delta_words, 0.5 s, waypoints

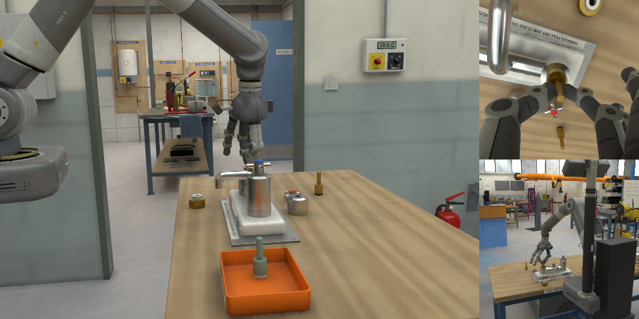R 19 207 1114, -4 99 11, -34 -11 93, 5, tips 0 -16 175, 30 94 176, 0 13 178, -30 93 177. Camera 349, 0 19 98, 100 3 0

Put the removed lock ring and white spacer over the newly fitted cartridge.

R down 1 tipaway 0 open 43t500474500i500464509m500519499r500463508
